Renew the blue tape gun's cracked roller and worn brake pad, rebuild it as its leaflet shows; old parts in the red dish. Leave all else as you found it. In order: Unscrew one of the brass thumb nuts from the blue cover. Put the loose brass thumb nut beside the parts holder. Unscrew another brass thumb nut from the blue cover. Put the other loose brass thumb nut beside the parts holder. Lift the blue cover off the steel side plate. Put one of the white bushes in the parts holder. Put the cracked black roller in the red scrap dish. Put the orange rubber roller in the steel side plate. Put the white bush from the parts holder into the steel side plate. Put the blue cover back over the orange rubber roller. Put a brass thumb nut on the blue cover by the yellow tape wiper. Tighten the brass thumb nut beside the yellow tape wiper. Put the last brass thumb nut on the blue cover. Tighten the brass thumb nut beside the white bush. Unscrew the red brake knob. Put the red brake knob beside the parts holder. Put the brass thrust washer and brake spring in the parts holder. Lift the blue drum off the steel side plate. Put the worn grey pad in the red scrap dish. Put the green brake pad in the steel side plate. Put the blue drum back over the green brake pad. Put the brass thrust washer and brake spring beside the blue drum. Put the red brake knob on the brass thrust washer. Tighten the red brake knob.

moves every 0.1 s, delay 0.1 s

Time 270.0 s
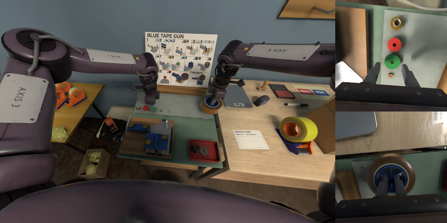C553 R563628357500600500489500401015e589532291 L477640361500600500511500599051e428539313 E506553

hold
hold
L500499498
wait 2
L499505500
L498511502
L498514501
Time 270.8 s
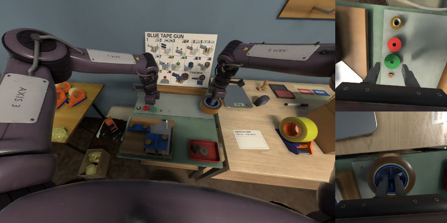C553 R563628357500600500489500401015e589532291 L477641361500600500511500599051e428539313 E506553

L499513499
L499508498
hold
hold
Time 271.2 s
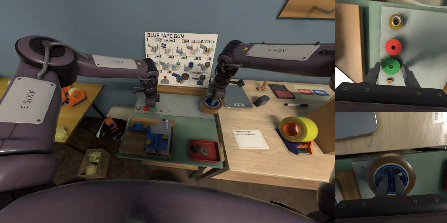C553 R563628357500600500489500401015e589532290 L477646361500600500511500599051e429542314 E506553

L500499499500500500483
hold
L499499499
hold
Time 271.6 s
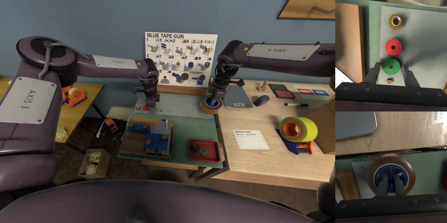C553 R563628357500600500489500401015e589532291 L477646362500600500511500599046e429542314 E506553

hold
hold
L500494498
L500487498
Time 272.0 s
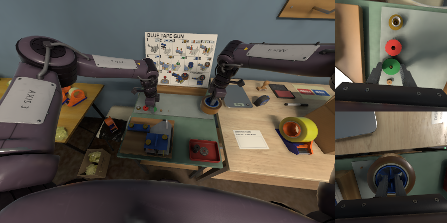C553 R563628357500600500489500401015e589532290 L477646362500600500511500599042e429542314 E506553

L499475499
L499463498
L502454494
L506452489e501475492
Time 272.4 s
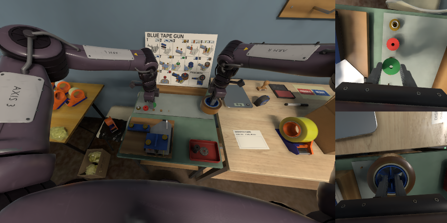C553 R563628357500600500489500401015e589532290 L477633361500600500511500599042e427537312 E506553

L513458478e502477492
L519467468e501483493
L523480461e502490496
L526490457e504495499
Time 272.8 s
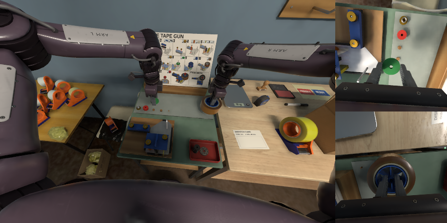C553 R563628357500600500489500401015e589532291 L484617351500600501511499599042e425527309 E506553

L526497455e507497500
L525499457e512491498
L521502464e513492499
L515505473e511499502
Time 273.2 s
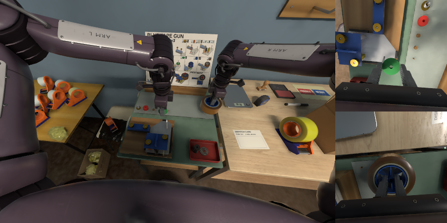C553 R563628357500600500489500401015e589532291 L495615332500600500511500599042e427523307 E506553

L508509485
L502511494
L500508498
hold
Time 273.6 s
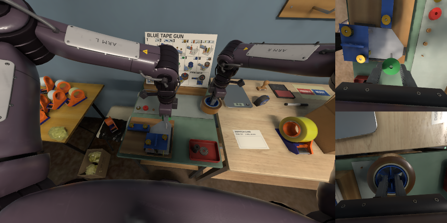C553 R563628357500600500489500401015e589532291 L498620327500600500511500599042e430524308 E506553

hold
hold
L499504499
L499508499
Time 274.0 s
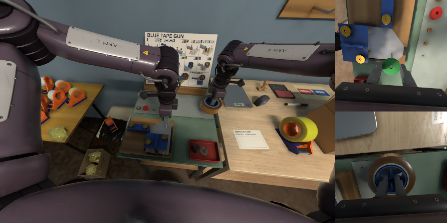C553 R563628357500600500489500401015e589532291 L498620327500600500511500599042e430524309 E506553

L499509499
L499507499
L499504498
hold
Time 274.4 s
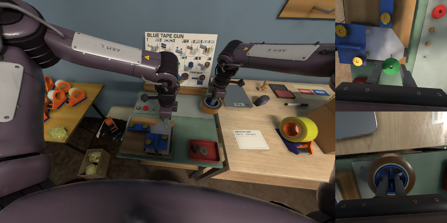C553 R563628357500600500489500401015e589532291 L498624327500600500511500599042e431526309 E506553

hold
L499499499
L499500499
L499504499
L499510499
L499517499
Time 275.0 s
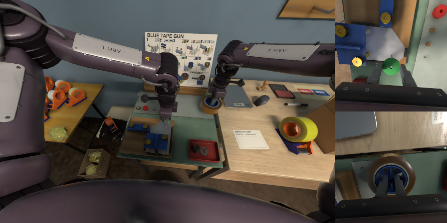C553 R563628357500600500489500401015e589532291 L498625327500600500511500599042e431527310 E506553

L500522499
L500524499
L499524499e506511505
L499522499
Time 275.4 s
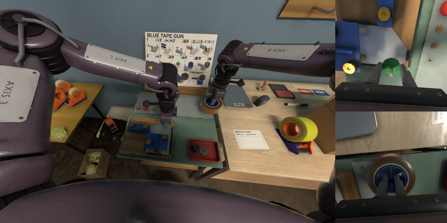C553 R563628357500600500489500401015e589532291 L498634327500600500511500599042e433532312 E506553

L499520498
L499515498
L499510499
hold
